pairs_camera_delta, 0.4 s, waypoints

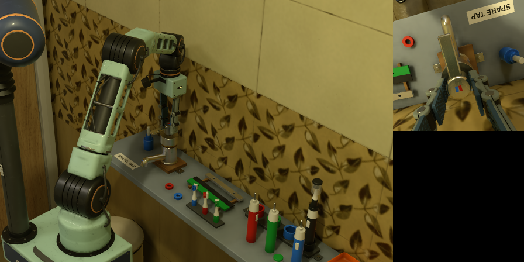R -89 -21 2076, -4 86 50, -66 -40 64, 35. Base. Camera 1181, 3 -86 -50

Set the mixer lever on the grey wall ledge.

position x=-1 y=-27 z=-13 rotation rx=-0.1 ry=+0.4 rz=+0.3 grip=-13
